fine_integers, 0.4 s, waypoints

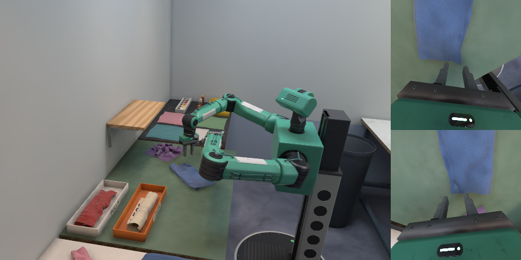R 624 -106 883, 0 2 -100, 72 69 2, 38. L 461 60 880, 1 -1 -100, -72 -69 0, 35. Base. Camera 322 1537 1754, 15 -91 -39, -98 -18 5
62368,-10582,88319,-12256,-28899,-286,3769,46061,6023,87968,28819,-12315,175,3502,0,0,0

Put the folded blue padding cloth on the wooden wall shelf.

59819,-10539,88319,-15976,-26811,-477,3848,50801,7904,87968,26869,-15964,397,4157,-1,-11,2
